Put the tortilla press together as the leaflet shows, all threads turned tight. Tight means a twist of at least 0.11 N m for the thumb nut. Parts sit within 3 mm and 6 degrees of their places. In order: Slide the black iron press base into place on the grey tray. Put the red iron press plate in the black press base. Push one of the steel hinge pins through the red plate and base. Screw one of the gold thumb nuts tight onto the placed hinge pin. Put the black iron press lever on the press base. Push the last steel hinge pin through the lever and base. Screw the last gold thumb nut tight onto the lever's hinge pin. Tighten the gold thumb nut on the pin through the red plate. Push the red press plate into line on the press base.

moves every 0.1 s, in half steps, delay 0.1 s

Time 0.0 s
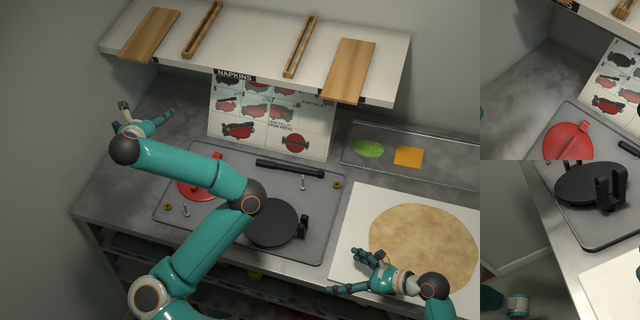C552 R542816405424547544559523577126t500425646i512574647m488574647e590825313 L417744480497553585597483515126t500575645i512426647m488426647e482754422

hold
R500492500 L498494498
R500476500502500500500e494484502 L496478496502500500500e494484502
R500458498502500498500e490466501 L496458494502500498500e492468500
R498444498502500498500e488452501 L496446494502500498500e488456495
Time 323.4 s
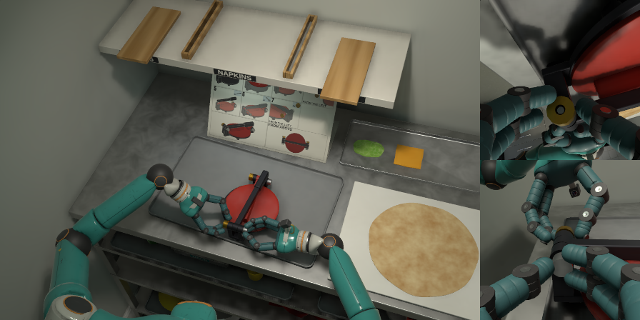C552 R479825443405510530531500595007t500487645i512510645m488511646e551819352 L461825451565571474556479580024t500523645i512484645m488479646e363807428

L498502504465500514500
L500500504465500514500m500499500
L500500504463500514500i500498501
L500502504463500514500
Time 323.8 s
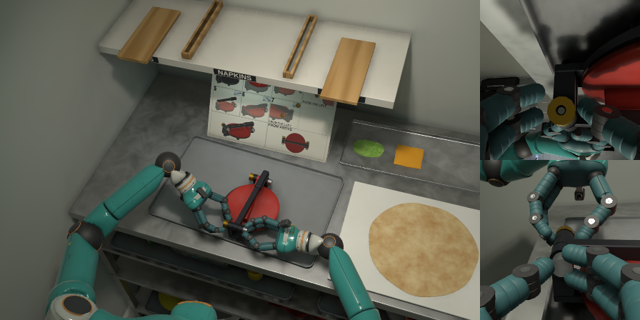C552 R479825443405510531531500595007t500487645i512510645m488511646e551819352 L461825452557568454557507582028t500523645i512479646m488478646e371804431

L500502504465500514500
L500502504467500513500
L500502504465500514500
L500504504465500514500
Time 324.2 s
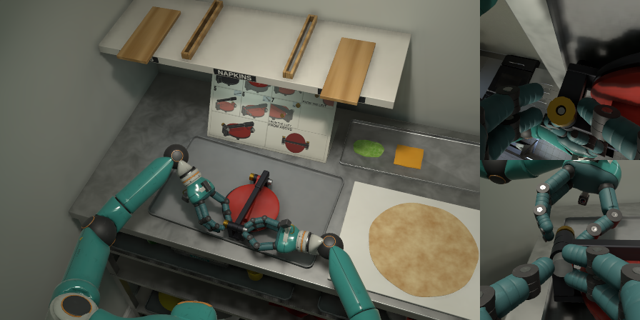C552 R479825443405510531531500595007t500487645i512510645m488511646e551819352 L461825452551559437554535576028t500523645i512478647m488478646e381802433

L500502502467500513500
L500500502481500508500
L498500502494500503500
L498502500
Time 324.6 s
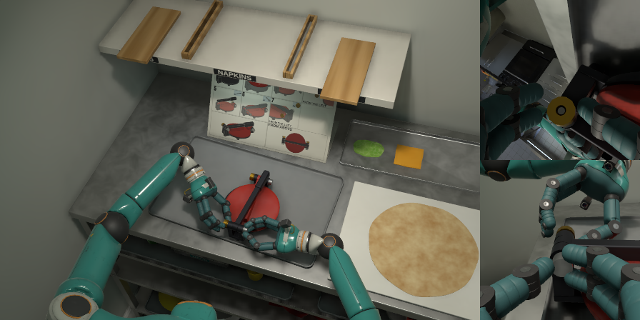C552 R479825443405510531531500595007t500487645i512510645m488511646e551819352 L461825452547551428551550570028t500523645i512478647m488478646e388800434

hold
Lt500496500i500505500m500504500
Lt500489500m500511500
L500502502i500506500
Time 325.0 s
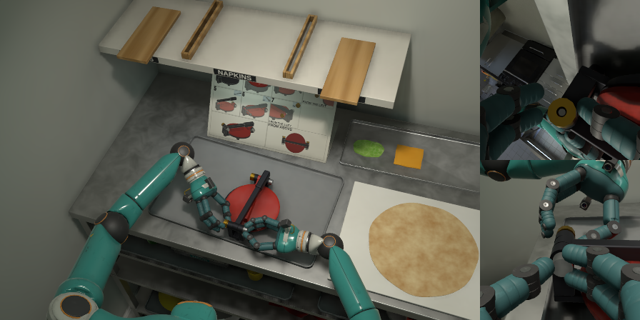C552 R479825443405510531531500595007t500487645i512510645m488511646e551819352 L461825451547551428551550570022t500521645i512481647m488481647e388800433

Lt500501500i500506500m500505500
Li500506500m500500499
Lt500493498i500503499m500505498
Lt500482494i500508496m500511496
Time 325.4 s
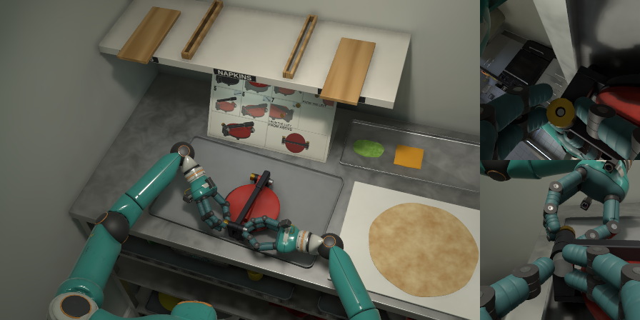C552 R479825443405510531531500595007t500487645i512510645m488511646e551819352 L461825452547551428551550570017t500520646i512487647m488484647e388800433

L498500500502500498500t500474489i500513493m500518493
L498500500504500498500t500474488i500514494m500520492
L498498498512500495500t500476489i500509496m500521491
L498496496521500492500t500478489m500522490
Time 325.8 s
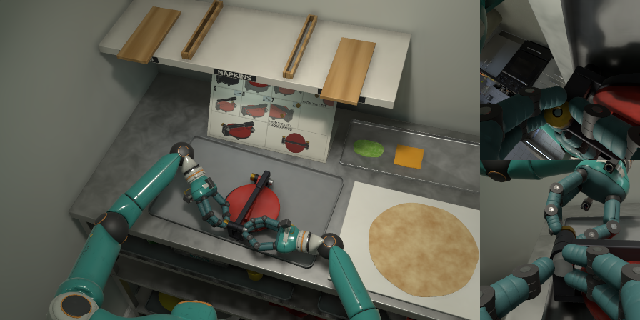C552 R479825443405510530530500595007t500487645i512510645m488511646e551819352 L461826452549554431552545572006t500515645i512500640m488484647e386801433

L498496496527500489500t500479490i500499500m500522491
L498496496529502489500t500481491i500498501m500521492e457504496
L496496496529502489500m500520492
L498496496527500489500
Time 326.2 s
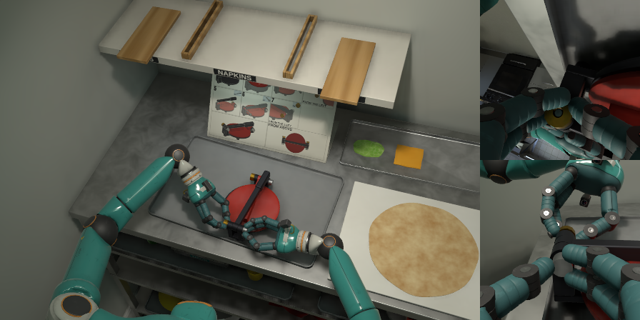C552 R479825443405510530530500595007t500487645i512510645m488511646e551819352 L461826452553563443555525579006t500515645i512499641m488484646e377802433

L498496496517500492500i500499501m500519493
hold
hold
L498498498512500495500t500482491i500499500m500518493
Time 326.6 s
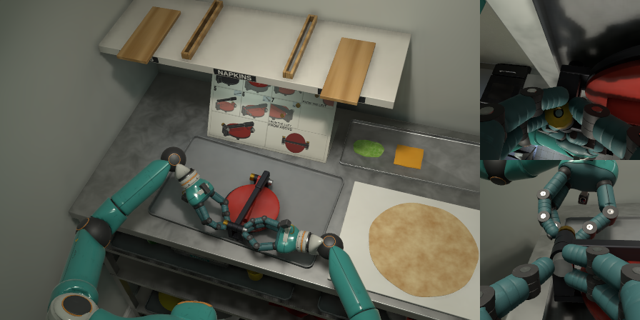C552 R479825443405510530530500595007t500487645i512510645m488511646e551819352 L461826452555565448556518581007t500516645i512498641m488484646e375803432

L498498496521500492500t500482492
L498498496527500489500i500499500
L498496496529502489500
L498496496531502489500
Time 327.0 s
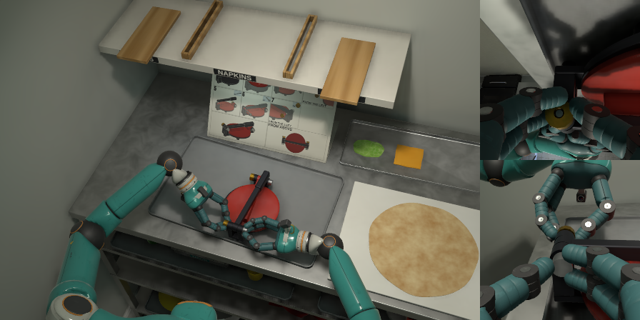C552 R479825443405510530530500595007t500487645i512510645m488511646e551819352 L461826452559570460556499583008t500516646i512498641m488485646e369805430

L498496496529500487500
L498498496517500490500
hold
Lm500516494
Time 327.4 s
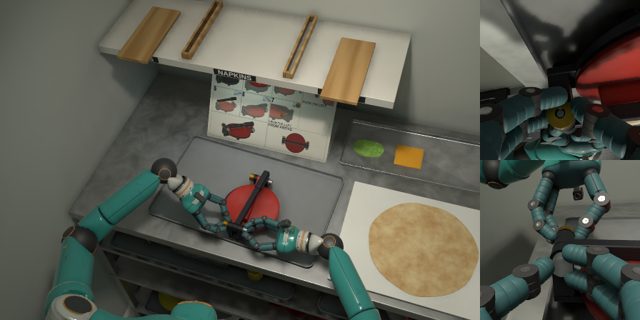C552 R479825443405510530530500595007t500487645i512510645m488511646e551819352 L461826452563571469556485582008t500516646i512498641m488485646e364807428

hold
L498496498504502500500
L498496498514502495500
L500496498523500492500
L500494496527500489500
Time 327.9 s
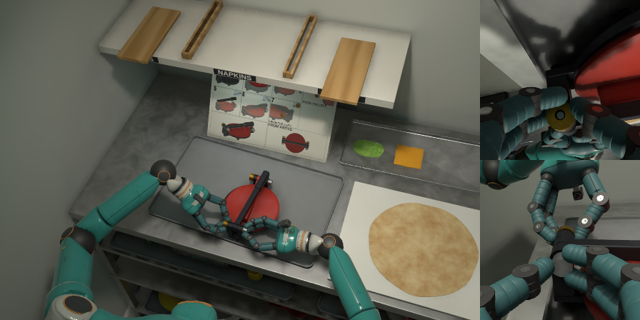C552 R479825443405510530530500595007t500487645i512510645m488511646e551819352 L461826452565572476556477580007t500515646i512498641m488485646e362807427

L497492494529502487500
L497492494531502487500e466506483
L497492494529500487500t500484493i500499501m500515495e468504483
L498492496517500490500t500485493i500498501
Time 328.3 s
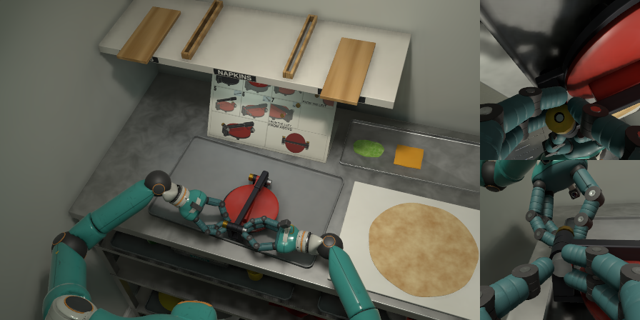C552 R479825443405510530530500595007t500486645i512509645m488510646e551819352 L461826452571570491553456572006t500515646i512497642m488485646e356809424

L500490496
Lt500486493m500514495
Lt500487494i500498501
hold
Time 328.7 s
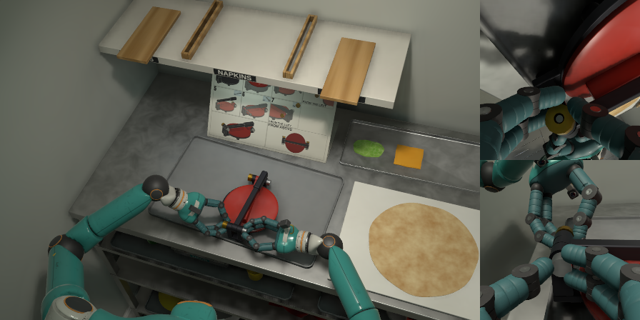C552 R479825443405510530530500595007t500486645i512509645m488510646e551819352 L461826452571570492553454571007t500514646i512496642m488485646e355810423

L500490498
hold
hold
hold
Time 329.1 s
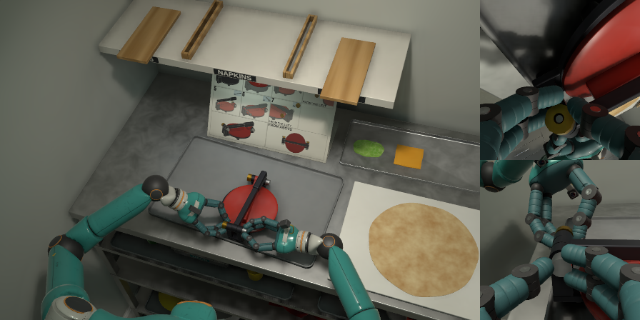C552 R479825443405510530530500595007t500486645i512509645m488510646e551819352 L461826452571569492553454571007t500514646i512495643m488485646e355810423

hold
hold
hold
hold
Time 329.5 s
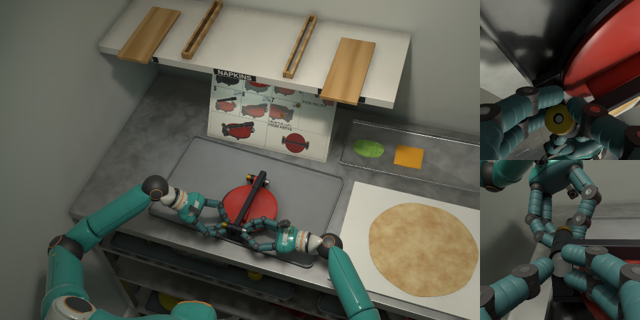C552 R479825443405510530530500595007t500486645i512509645m488510646e551819352 L461826452571569492553454571007t500514645i512495643m488485647e355810423

hold
hold
Lt500489495m500514495
hold
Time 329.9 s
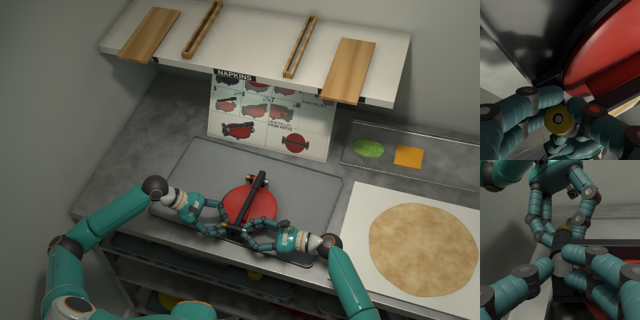C552 R479825443405510530530500596007t500486645i512509645m488510646e551819352 L461826452572569492553454571007t500514645i512495643m488484647e355810423

Li500499500
hold
hold
Lm500515495
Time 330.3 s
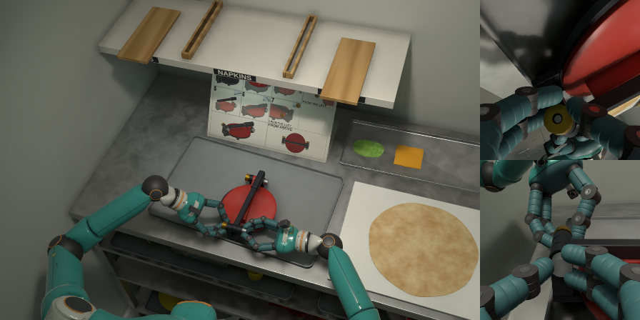C552 R479825443405510530530500596006t500487645i512509646m488511646e551819352 L461826452572569492553454571007t500513645i512494643m488484647e355810423

hold
hold
hold
hold
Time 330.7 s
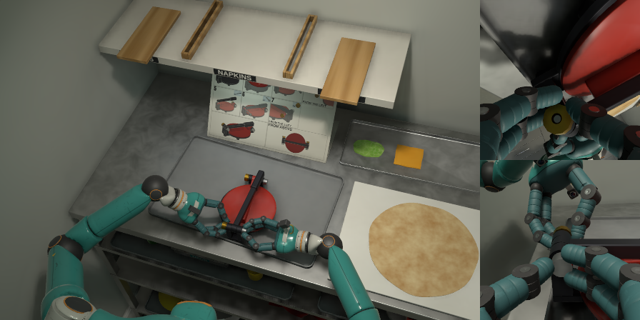C552 R479825443405510529530500596006t500487645i512509646m488511646e551819352 L461826452572569492553454571007t500513645i512494643m488483647e355810423

hold
hold
hold
hold
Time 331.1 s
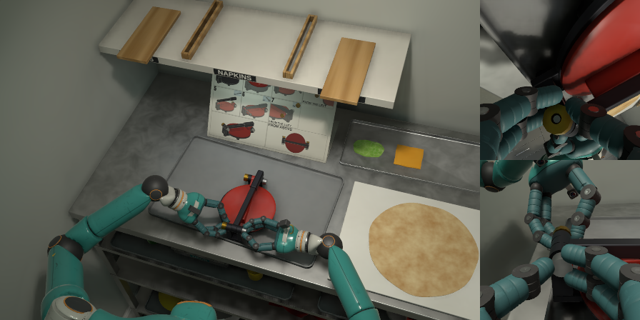C552 R479825443405510529530500596006t500487645i512509646m488511646e551819352 L461826452572569492553454571007t500513645i512494643m488483647e355810423

hold
Lt500494497m500512496
Lt500498499m500504499
Lt500501500i500499500m500499500
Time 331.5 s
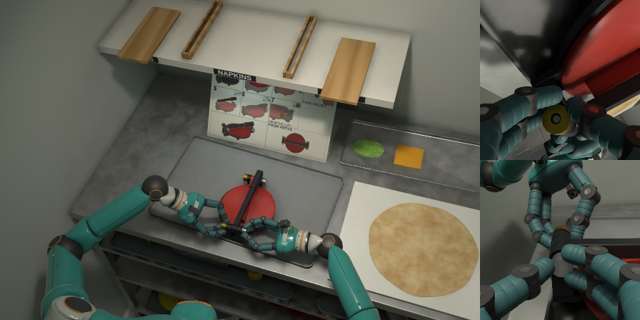C552 R479825443405510529530500596006t500487644i512509646m488511646e551819352 L461826451572569492553454571007t500513645i512494643m488482648e355810423

Lt500503500i500497500m500498500
Lt500503500i500496500m500499499
Lt500505500i500494501m500498499
Lt500509500i500489502m500495498
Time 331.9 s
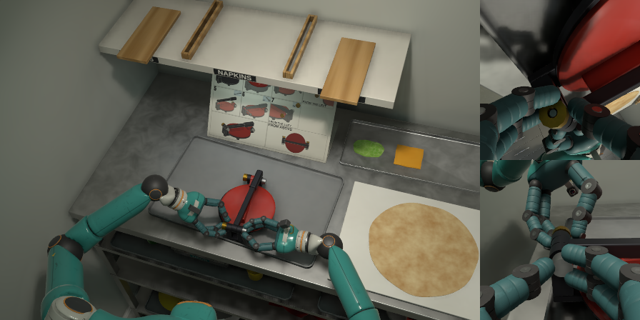C552 R479825443405510530530500595006t500487644i512509646m488511646e551819352 L461825451572569492552453571015t500516645i512490643m488478648e355809423

Li500489502
Li500490502m500499499
Li500494502m500501500
hold
